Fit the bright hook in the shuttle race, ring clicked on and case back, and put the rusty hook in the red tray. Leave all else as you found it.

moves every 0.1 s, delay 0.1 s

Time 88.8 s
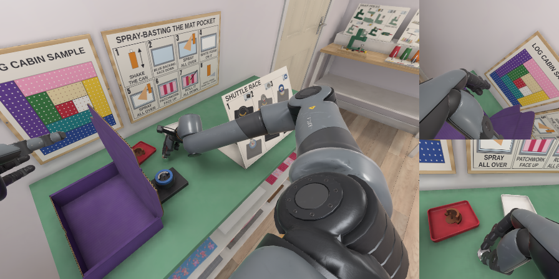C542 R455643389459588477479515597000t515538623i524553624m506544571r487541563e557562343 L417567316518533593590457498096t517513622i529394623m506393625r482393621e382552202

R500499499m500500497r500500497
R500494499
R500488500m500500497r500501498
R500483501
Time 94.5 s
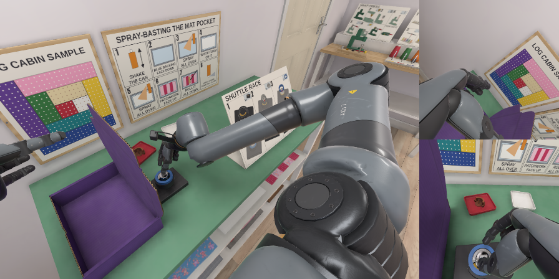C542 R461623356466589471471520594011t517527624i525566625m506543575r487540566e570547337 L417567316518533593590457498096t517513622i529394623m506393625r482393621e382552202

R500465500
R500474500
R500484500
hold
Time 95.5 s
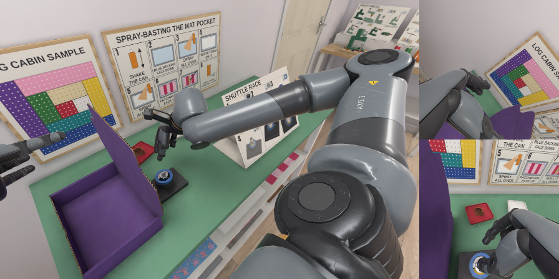C542 R461609357466589471471520594013t517526624i525568626m506543575r487540567e573541334 L417567316518533593590457498096t517513622i529394623m506393625r482393621e382552202

Rt500468499i503532498m500538545r499528549
Rt501471497i503526496m500557535r496555547
Rm500542515r495562525
Rm500527502r497534505
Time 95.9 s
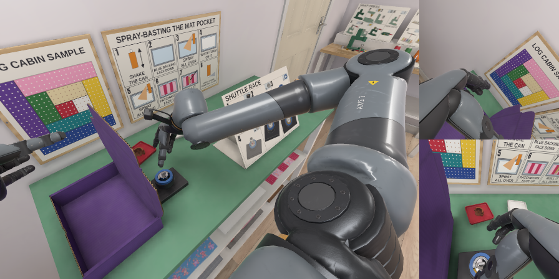C542 R461609357466589471471520594078t517495624i528600625m506580623r486566617e573541334 L417567316518533593590457498096t517513622i529394623m506393625r482393621e382552202

Ri500502500r498517498
Rm500506499r499507498
R502496502500499499500t500504501i499489501m500493499r500498499
R505490506499497497500t500510502i498484502m500489500r501490499
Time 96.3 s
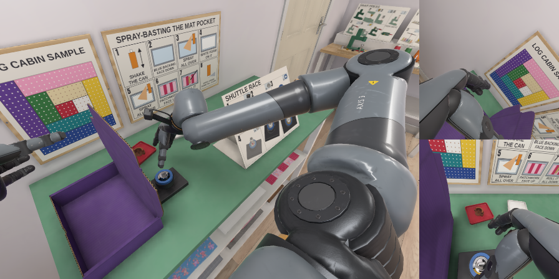C542 R461609356466589471471520594096t517488622i529606624m506606625r482605621e573541334 L417567316518533593590457498096t517513622i529394623m506393625r482393621e382552202

R512481514499495494500t500511501i499486500m500488500r501489500
R519472522499492491500t500513500i499489500m500488500r501488500
R525467528499489489500t500511500i499489500m500488500r501488500
R528468532499488489500t499511500i499488500m500488500r501488500
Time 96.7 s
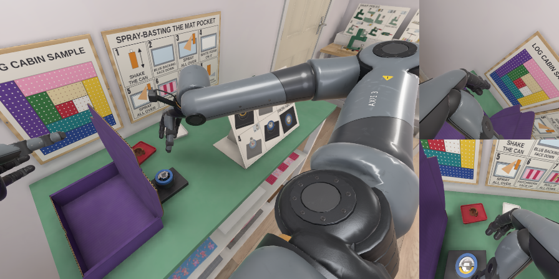C542 R468600364478592467465524590069t517503624i527586625m506590625r484590621e574537332 L417567316518533593590457498096t517513622i529394623m506393625r482393621e382552202

R530470534499489489500t499513500i499494500m500488500r501488500
R531474535499489489500t500511500i500495500m500495500r500495500
R532477535500489489500t500503500m500495500r500495500
R533479536501489489500t500502500e493497504
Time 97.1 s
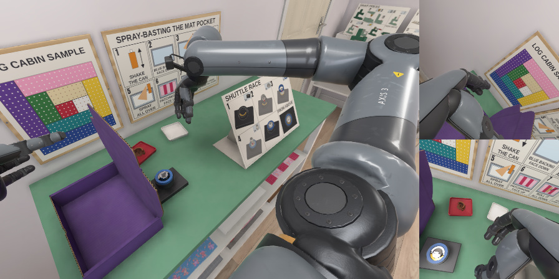C542 R481588378499593464455532583045t517516624i526577625m506578625r485578621e574534331 L417567316518533593590457498096t517513622i529394623m506393625r482393621e382552202

R534482537502489489500i500498500m500499500
R534484537502489489500t501506499i500496499m500498499
R535487537502490489500t500501500i500499500m500499500
R535488537503490489500t500501500i500501500
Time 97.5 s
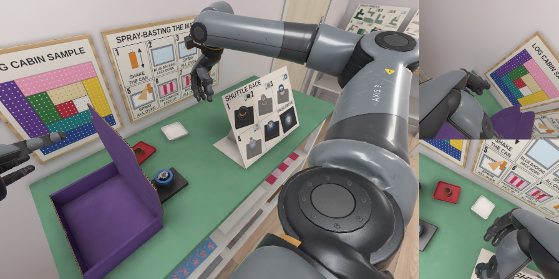C542 R497580395519593467447538576038t517519623i526573624m506575624r485576621e570534334 L417567316518533593590457498096t517513622i529394623m506393625r482393621e382552202

R536489538504489489500
R536491538504489489500
R536494537505488489500
R536496537506488488500
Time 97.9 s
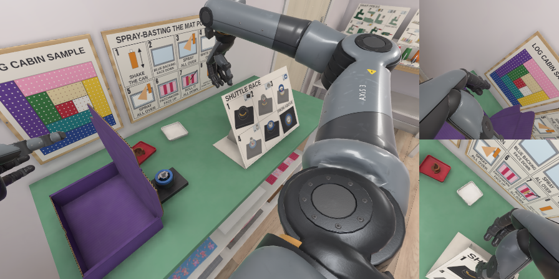C542 R513575411538590476442543569040t517519624i526575625m506575625r485576621e565536337 L417567316518533593590457498096t517513622i529394623m506393625r482393621e382552202

R535498536506488488500e487501506
R533501535507487488500
R528502529507488489500
R520504520506490491500
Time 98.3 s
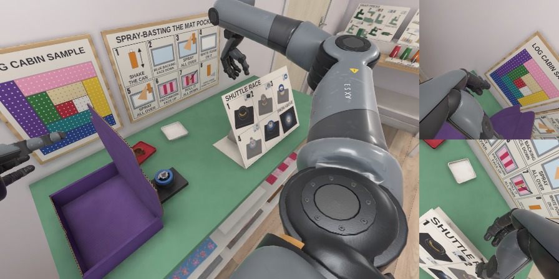C542 R528575427555583492438547562040t517519624i526575625m506575625r485576621e559537340 L417567316518533593590457498096t517513622i529394623m506393625r482393621e382552201

R512503512504493495500
R505501505502497498500
hold
hold
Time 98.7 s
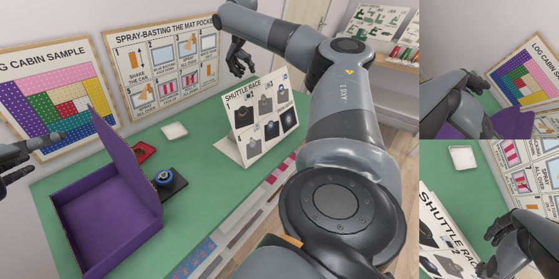C542 R533576432561580501436549559040t517519624i526575625m506575625r485576621e558538341 L417567316518533593590457498096t517513622i529394623m506393625r482393621e382552202

hold
hold
R504507500500501500500
R508514500
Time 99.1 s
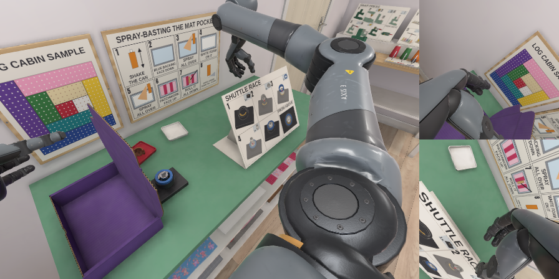C542 R533576432561580501436548560040t517519624i526575625m506575625r485576621e559538341 L417567316518533593590457498096t517513622i529394623m506393625r482393621e382552202

R513520501500502500500
R516524501500503500500
R517524500
R516521500
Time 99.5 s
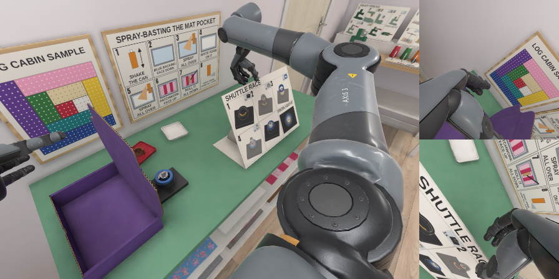C542 R537584432561579499438549561040t517519624i526575625m506575625r485576621e562540340 L417567316518533593590457498096t517513622i529394623m506393625r482393621e382552202

R513517499
R510514499
R506507499
R502502500
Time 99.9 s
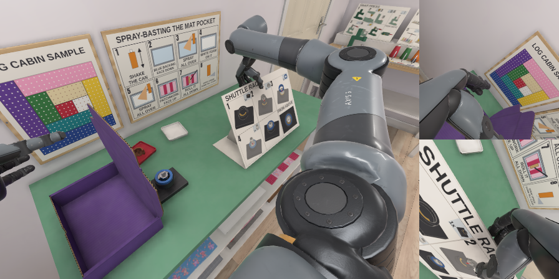C542 R543592432561579499438549562040t517519624i526575625m506575625r485576621e565541339 L417567316518533593590457498096t517513622i529394623m506393625r482393621e382552202

hold
Rt500503500i500497500m500497500r500497500
Rt500505500i500495500m500495500r500495500
Rm500495500r500495500
Rt500504500i500495500m500495500r500495500
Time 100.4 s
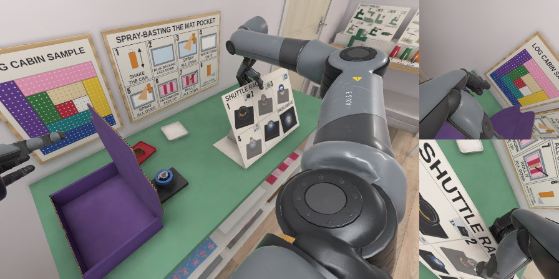C542 R544592432561579499438549562037t517520624i526573625m506573625r485574621e565541338 L417567316518533593590457498096t517513622i529394623m506393625r482393621e382552202

Rt500504500i500495500m500495500r500495500
Rt500504500i500495500m500495500r500495500
Rt500504500i500495500m500495500r500495500
Rt500504500i500495500m500495500r500495500
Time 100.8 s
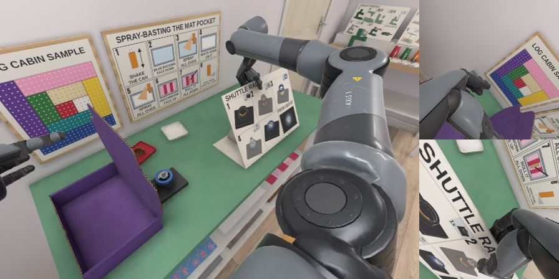C542 R544592432561579499438549562023t517526624i525566625m506566625r486567621e565541338 L417567316518533593590457498096t517513622i529394623m506393625r482393621e382552202

Rt500504500i500495500m500495500r500495500
Rt500505500i500495500m500495500r500495500
Rt500505500i500495500m500494500r500495500
Rt500505500i500495500m500494500r500494500
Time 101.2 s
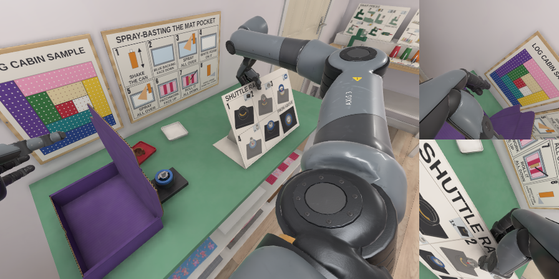C542 R544592432561579499438549562012t517531624i525560625m506559625r486560621e565541338 L417567316518533593590457498096t517513622i529394623m506393625r482393621e382552202

Rt500505500i499495500m500494500r501494500
Rt500505500i499494500r500494500
Rt500503499i500498499m500499499r501494500
Rt501510496i500495497m500498498
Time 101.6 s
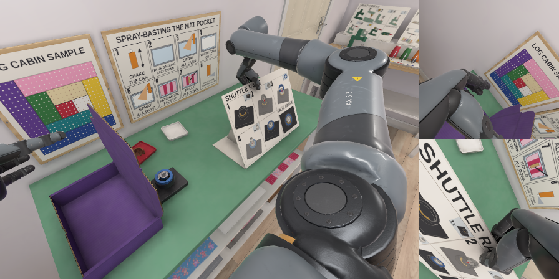C542 R544592432561579499438549562001t517535624i524554625m506553625r487553621e565541338 L417567316518533593590457498096t517513622i529394623m506393625r482393621e382552202

Rt502520492i499491495m500495497r500496498
Rt503525489i499489495m500494497r500494497
Rm500494497
R499500499i499489495m500493497r500495498
R495499495
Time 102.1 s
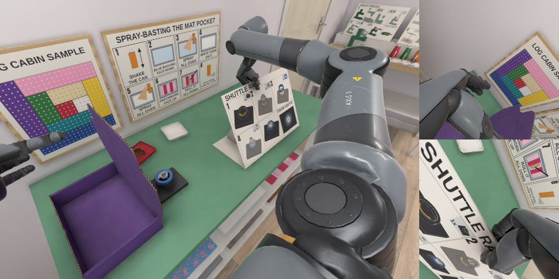C542 R544592432561579499438549561000t517538623i524552624m506552624r487551622e565541338 L417567316518533593590457498096t517513622i529394623m506393625r482393621e382552202

R490499491
R485499485r500494497
R481499481
R479499480
